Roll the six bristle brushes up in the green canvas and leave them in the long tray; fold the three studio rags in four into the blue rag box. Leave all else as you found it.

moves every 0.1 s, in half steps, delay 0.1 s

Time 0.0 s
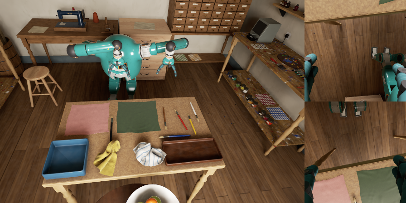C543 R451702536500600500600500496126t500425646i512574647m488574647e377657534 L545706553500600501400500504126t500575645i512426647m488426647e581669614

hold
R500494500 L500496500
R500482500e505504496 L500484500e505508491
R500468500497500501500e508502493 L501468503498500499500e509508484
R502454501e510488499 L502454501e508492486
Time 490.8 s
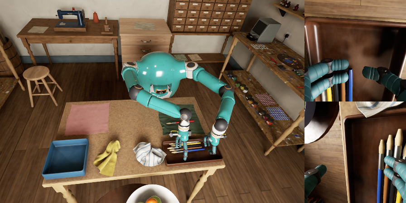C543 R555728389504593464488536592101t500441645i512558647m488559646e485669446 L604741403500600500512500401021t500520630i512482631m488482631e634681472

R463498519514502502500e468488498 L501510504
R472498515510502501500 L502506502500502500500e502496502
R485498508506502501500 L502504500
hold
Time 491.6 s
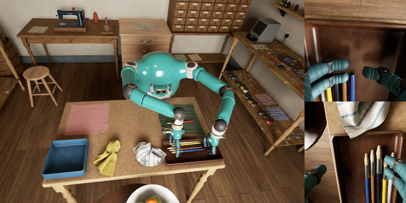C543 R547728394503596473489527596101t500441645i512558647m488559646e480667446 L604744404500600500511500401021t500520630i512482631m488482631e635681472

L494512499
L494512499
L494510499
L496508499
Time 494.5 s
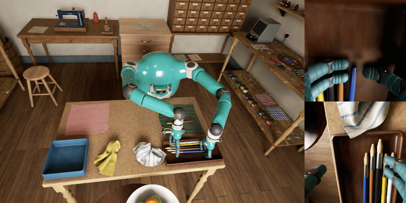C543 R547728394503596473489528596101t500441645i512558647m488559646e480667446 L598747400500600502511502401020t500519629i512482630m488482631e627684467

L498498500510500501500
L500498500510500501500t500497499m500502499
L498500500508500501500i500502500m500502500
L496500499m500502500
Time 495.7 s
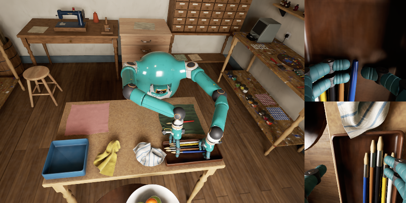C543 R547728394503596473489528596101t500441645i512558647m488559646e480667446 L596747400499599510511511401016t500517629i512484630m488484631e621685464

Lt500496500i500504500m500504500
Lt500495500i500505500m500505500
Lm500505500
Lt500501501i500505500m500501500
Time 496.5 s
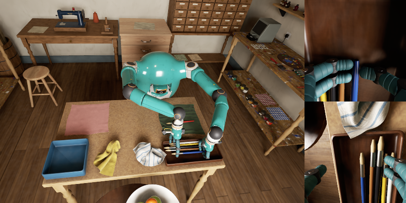C543 R547728394503596473489528596101t500441645i512558647m488559646e480667446 L595747400499599510511510401010t500514629i512489630m488487631e621685464

Li500502499m500503499
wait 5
L502498500498500500500
L506496501496500499500
L510494501496500499500t500498500
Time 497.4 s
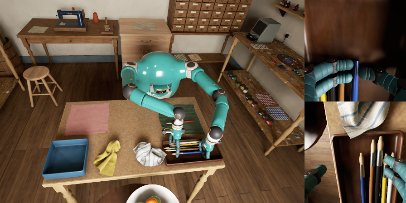C543 R547728394503596473489528596101t500441645i512558647m488559646e480667446 L596747400499600509511509401007t500513628i512489630m488489630e623685465

L512494504496500499500t500498500i500502499
L512494504494500499500t500497499m500503499
L516494504i500503499
L520494505496500499500
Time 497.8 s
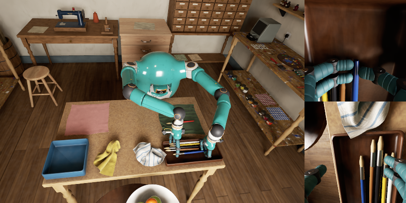C543 R547728394503596473489528596101t500441645i512558647m488559646e480667446 L598745400499600506511506401007t500513629i512489630m488489630e626684466

L522494505496500499500
L524494505494500499500
L523494507t500496499
L523496507496500499500
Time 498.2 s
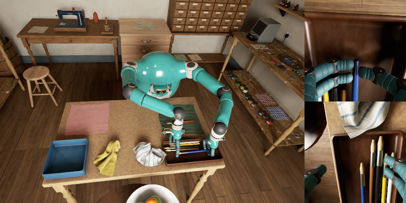C543 R547728394503596473489528596101t500441645i512558647m488559646e480667446 L604744402500600502511502401007t500513629i512490630m488489631e632682470

L522496505
L518496504498500500500
L512496502498500500500
L506498501
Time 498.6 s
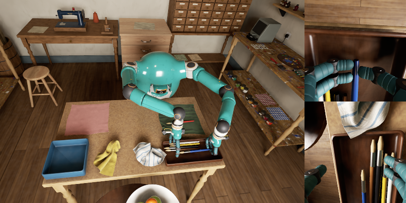C543 R547728394503596473489528596101t500441645i512558647m488559646e480667446 L608743402500600500511500401006t500513630i512490630m488489631e635682472

hold
hold
hold
L500490502
L498482504
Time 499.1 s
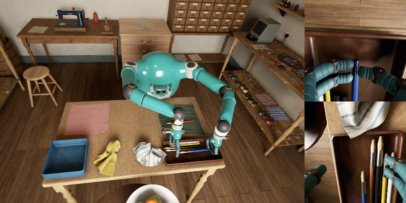C543 R547728394503596473489528596101t500441645i512558647m488559646e480667446 L608743403500600500511500401006t500513630i512490630m488489631e635682472

L495474505
L495474507
L495476509
L493480511
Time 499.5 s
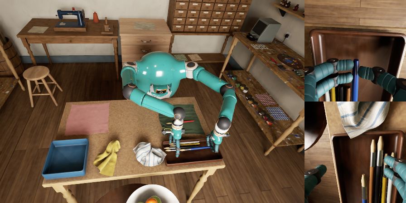C543 R547728394503596473489528596101t500441645i512558647m488559646e480667446 L607737404500600500511500401006t500513630i512490630m488489631e636679473

L492484517
L490490527
L487494541
L485494551500498500500
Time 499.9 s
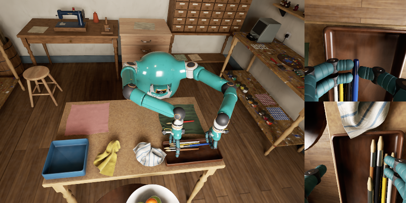C543 R547728394503596473489528596101t500441645i512558647m488559646e480667446 L605735410500600500511500401006t500513630i512490630m488489631e640677476

L482494558
L482494564t500496497i500503499
L482498564e528484532
L484500562
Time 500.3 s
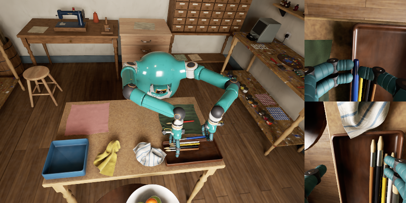C543 R547728394503596473489528596101t500441645i512558647m488559646e480667446 L602734422500600499512499401006t500512629i512489630m488489631e645676481

L484500560
L484502560
L484506560
L484508562502498500500
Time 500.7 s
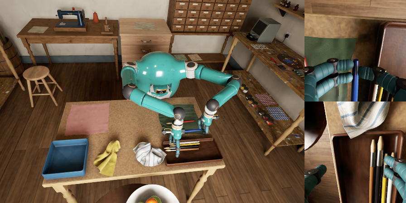C543 R547728394503596473489528596101t500441645i512558647m488559646e480667446 L598735437500600500512500401006t500512629i512489631m488489631e652673489

L484510564
L484512562
L486514559
L487514555
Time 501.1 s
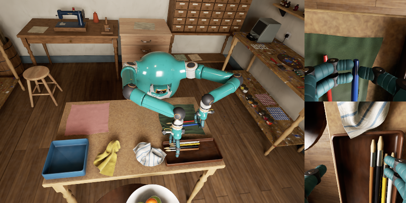C543 R547728394503596473489528596101t500441645i512558647m488559646e480667446 L595737449500600500513500401006t500512629i512489631m488489631e654673493

L490514547
L491514541
L493514535
L494514529e505492511
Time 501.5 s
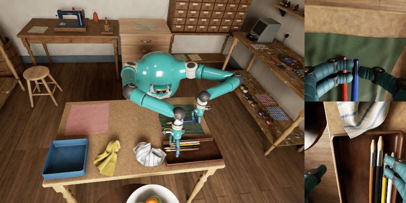C543 R547728394503596473489528596101t500441645i512558647m488559646e480667446 L593740459500600500513500401006t500512629i512489631m488489631e657673497

L495514526e503496506
L495512524
L495512522
L497514520
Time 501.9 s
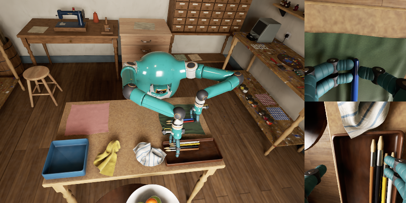C543 R547728394503596473489528596101t500441645i512558647m488559646e480667446 L592743464500600500513500401006t500512629i512489631m488489631e658673499

L498512514
L498508512
hold
hold
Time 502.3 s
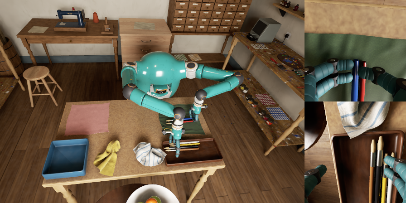C543 R547728394503596473489528596101t500441645i512558647m488559646e480667446 L592745468500600500513500401006t500512629i512489631m488489631e658674499

hold
L500504498
L500506498t500497497i500502499m500502499
L500504498t500499499i500501500m500501500
Lt500501500i500499500m500499500
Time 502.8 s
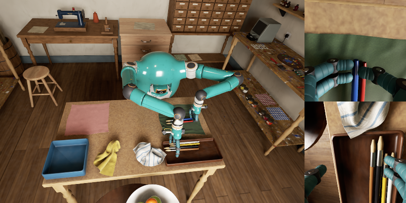C543 R547728394503596473489528596101t500441645i512558647m488559646e480667446 L592745467500600500513500401006t500512629i512489631m488489631e658674499

Lt500502500i500498500m500498500
Lt500504500i500496500m500496500
Lt500505500i500494500m500495500
hold
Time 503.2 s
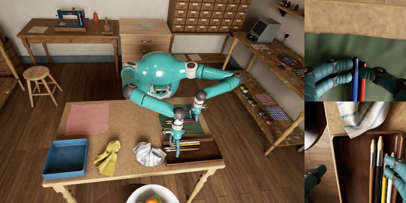C543 R547728394503596473489528596101t500441645i512558647m488559646e480667446 L592746467500600500513500401010t500514629i512488631m488487631e658674499

hold
hold
hold
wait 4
L500494500
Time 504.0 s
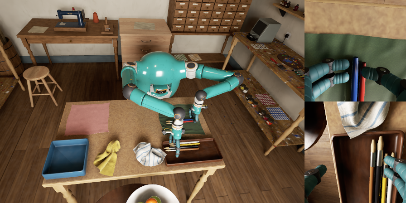C543 R547728394503596473489528596101t500441645i512558647m488559646e480667446 L592745467500600500513500401018t500518629i512483631m488483631e658674499

L500486500
L500482500
L500480500
L500480498
